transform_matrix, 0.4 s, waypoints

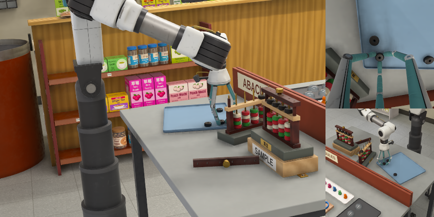R 476 27 866, 0 0 -100, 67 74 0, 26, tips 0 -19 199, 16 10 200, -17 10 199. Base. Camera -76 -1769 1468, 18 95 -28, 98 -20 -8
matrix: -0.743 0.669 0.001 0.476 0.669 0.743 -0.003 0.027 -0.002 -0.001 -1.000 0.866; gripper: 0.026; thumb: 0.000 -0.019 0.199; index: 0.016 0.010 0.200; middle: -0.017 0.010 0.199
base: 0.000 0.000 0.000

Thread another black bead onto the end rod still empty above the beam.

matrix: -0.743 0.669 0.001 0.476 0.669 0.743 -0.003 0.024 -0.003 -0.002 -1.000 0.890; gripper: 0.009; thumb: 0.000 -0.012 0.197; index: 0.005 0.003 0.196; middle: -0.007 0.004 0.196
